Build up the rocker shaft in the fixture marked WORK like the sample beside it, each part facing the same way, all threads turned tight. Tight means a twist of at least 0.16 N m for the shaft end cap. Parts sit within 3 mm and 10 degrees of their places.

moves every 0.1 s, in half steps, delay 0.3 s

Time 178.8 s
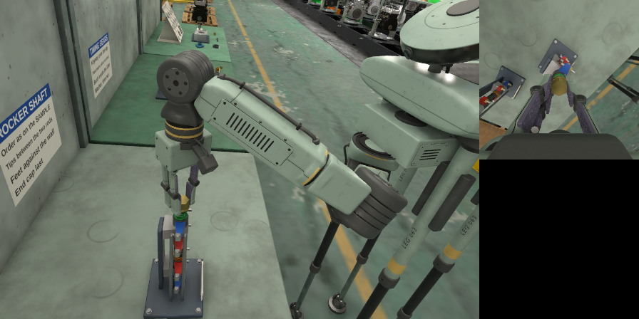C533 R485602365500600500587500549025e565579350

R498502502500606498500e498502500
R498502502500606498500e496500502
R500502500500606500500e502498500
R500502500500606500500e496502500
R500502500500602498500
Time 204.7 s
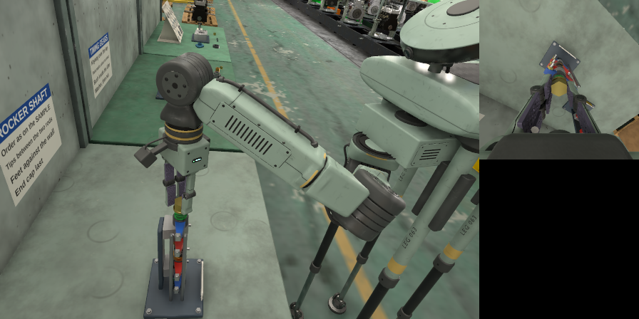C533 R485603365500600500565500424025e565581350

hold
hold
R498502500500500500524
hold
hold
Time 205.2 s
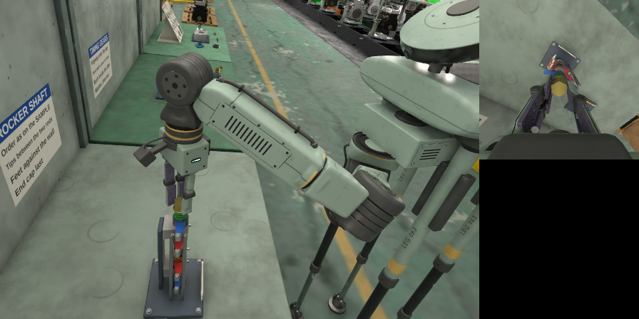C533 R485603365500600500563500422025e565581349

hold
hold
hold
R502496500
R502484500
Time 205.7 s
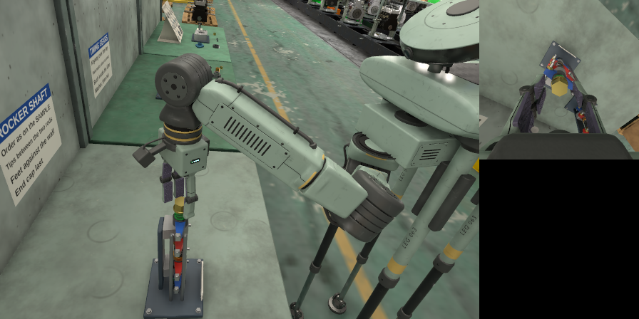C533 R485603365500600500563500422050e564581350

R500468500e498476512
R502450502e504456522
R512438506e512442526
R540444520e536450512
R566460531e556466496
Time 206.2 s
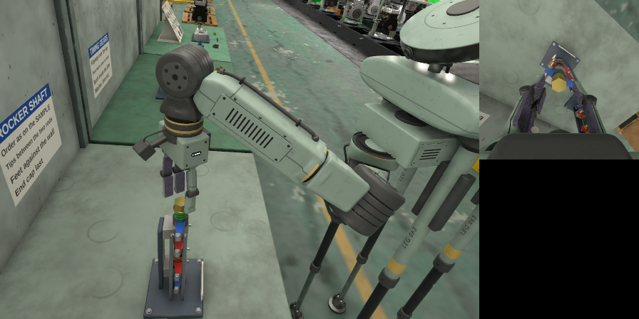C533 R485596365500600500563500422050e565576352

R570476531e556480488
R560486527e546490488
R544494520e534494492
R532496516
R522496510
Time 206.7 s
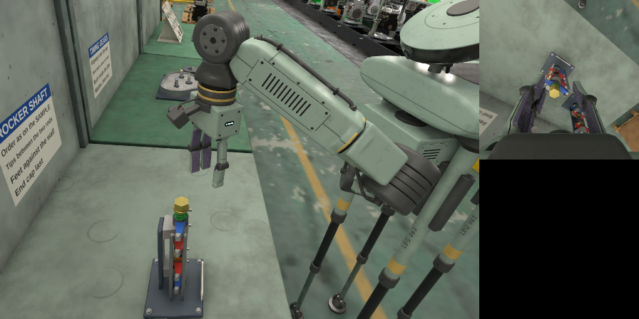C533 R500586372499600499563500422050e577567352

R512498506
R506500502
hold
hold
R500500500
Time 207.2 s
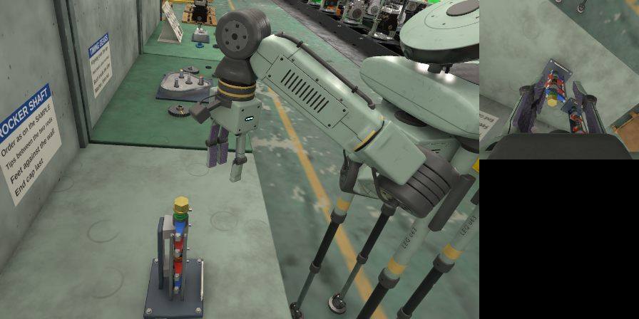C533 R505586375500600500563500422050e581567351

hold
hold
hold
hold
hold
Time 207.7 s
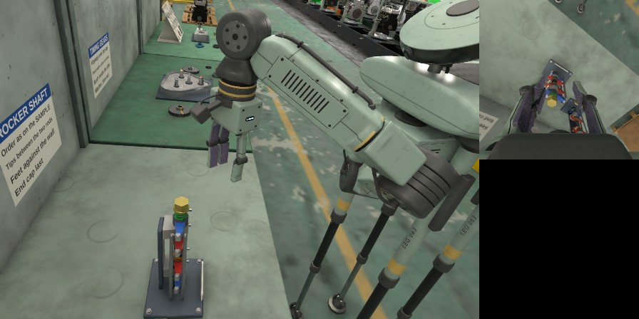C533 R505586375500600500563500422050e581567351

hold
hold
hold
hold
hold
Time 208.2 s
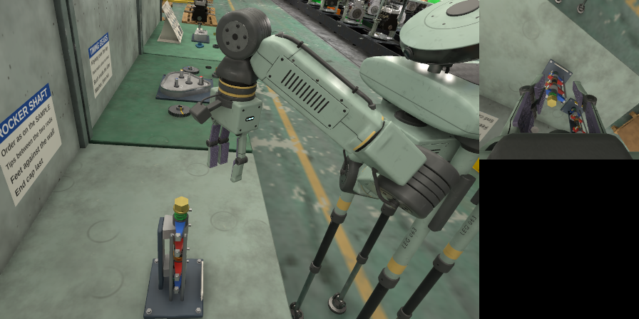C533 R505586375500600500563500422050e581567351

done
